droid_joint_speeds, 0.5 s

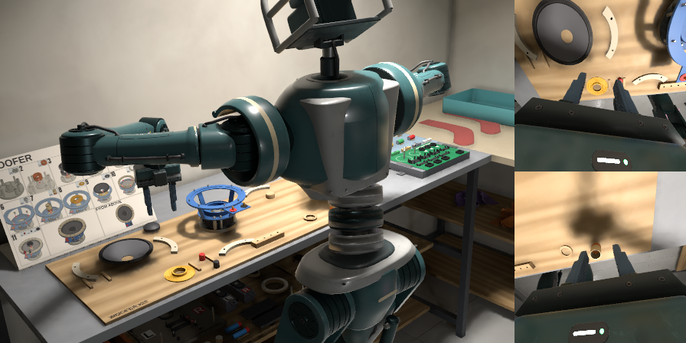R joints 81 77 -95 129 -101 80 -127, 330 -306 123, 0 0 -100, -1 -100 0, 45. L joints 94 58 -103 117 -92 81 -141, 401 236 154, 0 0 -100, -34 -94 0, 50. Torso joints 447. Base. Camera -864 909 776, 74 -58 -36, -63 -77 -6

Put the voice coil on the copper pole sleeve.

[-0.20, -0.05, -0.13, 0.16, -0.31, -0.14, 0.25, 0.59, 0.00, 0.00, 0.00, 0.00, 0.00, 0.00, 0.00, 0.54, 0.000, 0.000, 0.000, 0.000]
